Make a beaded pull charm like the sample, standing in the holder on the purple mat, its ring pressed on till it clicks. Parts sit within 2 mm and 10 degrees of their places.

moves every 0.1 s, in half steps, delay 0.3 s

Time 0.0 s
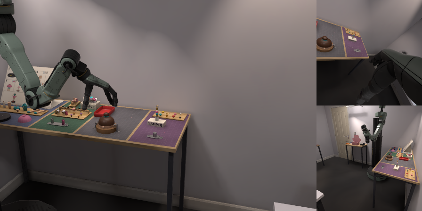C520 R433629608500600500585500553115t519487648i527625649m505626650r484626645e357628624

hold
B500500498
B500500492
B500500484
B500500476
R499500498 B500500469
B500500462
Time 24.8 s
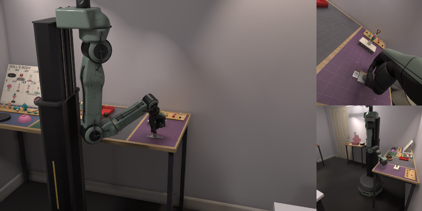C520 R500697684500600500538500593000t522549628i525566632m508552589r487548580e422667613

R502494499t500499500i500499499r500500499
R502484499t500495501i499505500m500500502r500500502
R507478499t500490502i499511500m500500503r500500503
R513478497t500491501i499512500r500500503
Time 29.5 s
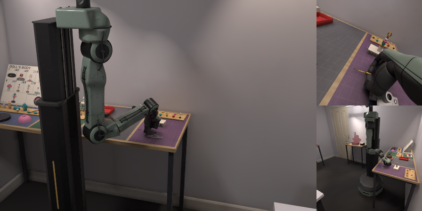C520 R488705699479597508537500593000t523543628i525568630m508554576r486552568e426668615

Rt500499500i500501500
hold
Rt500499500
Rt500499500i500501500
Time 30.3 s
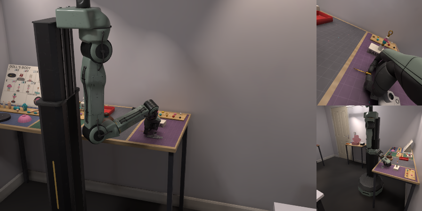C520 R488707699479597508537500593001t522541629i524570631m508554576r486552568e425667614

Rm500500507r501498508
Rm500500506
Rr500500503
Rr500500502
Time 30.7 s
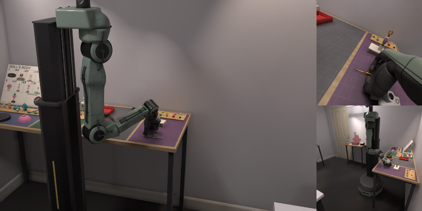C520 R488707699479597508537500593008t522536629i523576631m508552584r487549575e425667614

hold
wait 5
R500498500499500496500
R498498501497498490500
R498496501495498487500
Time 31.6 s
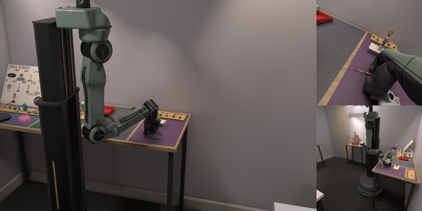C520 R488707699479597508537500593008t522537629i523576631m508552589r487548580e425667614

R498496501496498485500
R497498500496496485500
R497496500495496487500
R498496501495498487500
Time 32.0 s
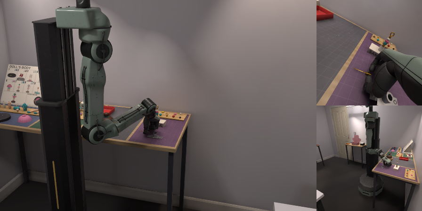C520 R488706699485599506536500593008t522537629i523576631m508552589r487548580e425667613

R497496502497498487500
R498496501497498487500
R498496501496498485500
R497498500495496487500
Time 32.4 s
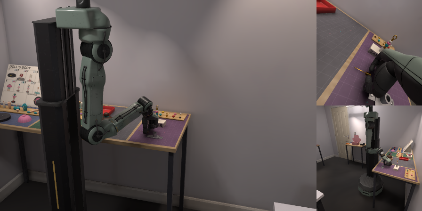C520 R488706699497600502534499594008t522537629i523576631m508552589r487548580e423667611

R497498500495496487500
R498496501496498485500
R498496501496498485500
R497498502495498487500
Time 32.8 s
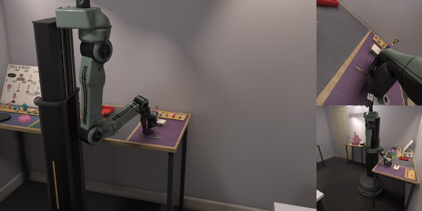C520 R488705699506600499532499595008t522537629i523576631m508552589r487548580e422667609

R497498500495496487500
R497498500496496485500
R498498501496498485500
R498498501495498487500
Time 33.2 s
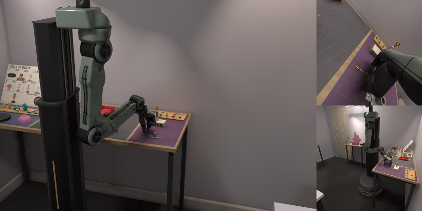C520 R488704700518598495530499595008t522537629i523576631m508552589r487548580e422666606

R498498501496498488500
R498498501497496487500
R497498500496496485500
R497500500496498485500
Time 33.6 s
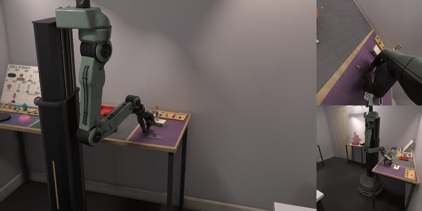C520 R488704699529595492528500596008t522537629i523576631m508552589r487548580e422666604

R497502502495498487500
R498506501496498488500
R500512500498498491500t500501500i500498500
R500516500t500504500i501495500
